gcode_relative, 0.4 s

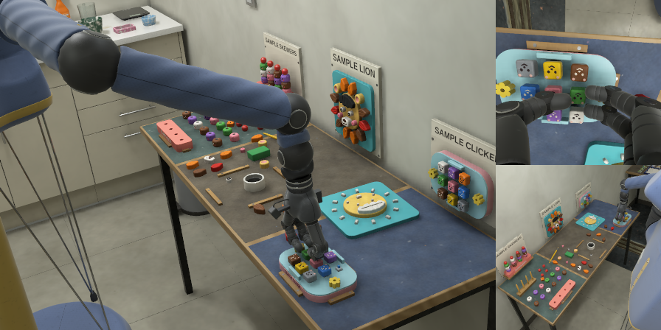R 305 -997 844, 3 -2 -100, 33 94 -1, 17, tips 0 -21 159, 15 18 160, -15 18 160. Base. Camera -620 -1880 1735, 59 67 -45, 71 -70 -11

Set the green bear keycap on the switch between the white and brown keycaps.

G91 G1 X-0.3 Y-0.4 Z0.2 A0.0 B0.0 C0.0 S23.4
M100 (thumb) 0.0 -4.1 0.9
M100 (index) 0.0 3.6 0.5
M100 (middle) 0.0 3.6 0.6
